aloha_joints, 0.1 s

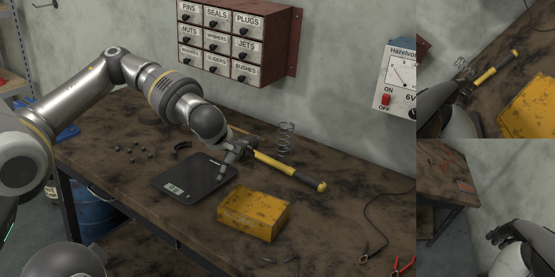R joints 111 76 -49 129 -97 96 -131, 535 -291 252, 0 0 -100, 100 0 0, 81, tips 13 -10 103, 18 89 104, 3 90 105, -11 90 102, -24 88 86. L joints -36 129 62 108 69 -88 104, 667 281 133, 0 0 -100, -66 -75 0, 81, tips 13 31 89, 17 -110 90, 3 -110 91, -11 -111 88, -25 -104 72. Torso joints 165. Camera 551 -567 728, 5 86 -51, 100 -6 0
[-0.636, 2.254, 1.077, 1.890, 1.206, -1.539, 1.820, 1.00, 0.013, 0.031, 0.089, 0.017, -0.110, 0.090, 0.003, -0.110, 0.091, -0.011, -0.111, 0.088, -0.025, -0.104, 0.072, 1.934, 1.333, -0.859, 2.244, -1.687, 1.675, -2.293, 1.00, 0.013, -0.010, 0.103, 0.018, 0.089, 0.104, 0.003, 0.090, 0.105, -0.011, 0.090, 0.102, -0.024, 0.088, 0.086, 0.165]

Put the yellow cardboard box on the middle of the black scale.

[-0.704, 2.399, 1.091, 1.721, 1.239, -1.544, 1.884, 1.00, 0.013, 0.031, 0.090, 0.017, -0.111, 0.090, 0.003, -0.111, 0.091, -0.011, -0.111, 0.088, -0.026, -0.105, 0.070, 1.932, 1.333, -0.860, 2.244, -1.687, 1.674, -2.293, 1.00, 0.013, -0.010, 0.103, 0.018, 0.089, 0.104, 0.003, 0.090, 0.105, -0.011, 0.090, 0.102, -0.024, 0.088, 0.086, 0.165]
